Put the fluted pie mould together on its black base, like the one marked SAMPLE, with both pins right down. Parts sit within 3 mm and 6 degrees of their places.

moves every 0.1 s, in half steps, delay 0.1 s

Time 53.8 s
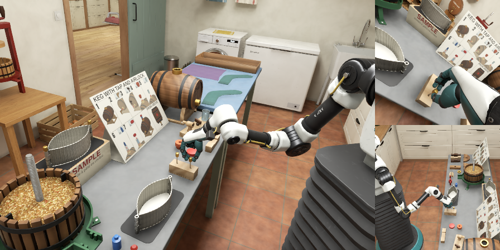C528 R513647458500600500407500537011t515534624i523561625m507560625r490540566l479540559e611624464

Rt500499500i500496500m499500500
Ri500496500
Ri500496500
Ri500495500
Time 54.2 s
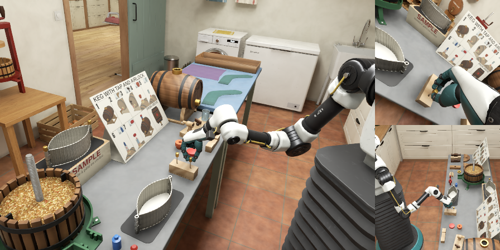C528 R513647458500600500407500537008t515534625i524556625m506559625r490540566l479540559e611624464

Rt501506498i500500499m500498499
Rr500500498l500500499
Rt501506499i500501500l500500498
Rt500504499i500499500r500500497
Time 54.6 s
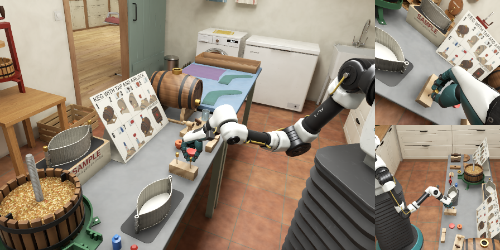C528 R513647458500600500407500537006t515536624i524555625m506559625r490540565l479540559e611624464

R501488497
R501470497l501500499
R501446497
R501422497
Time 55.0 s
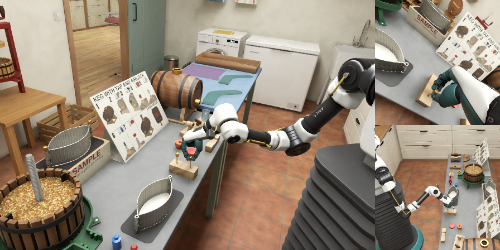C528 R513644458500600500407500537006t515536624i524554625m506559625r490540563l479540557e610624465

R489414486500494500500
R470426462500484500500
R453450440500478500500
R442476425502474499500
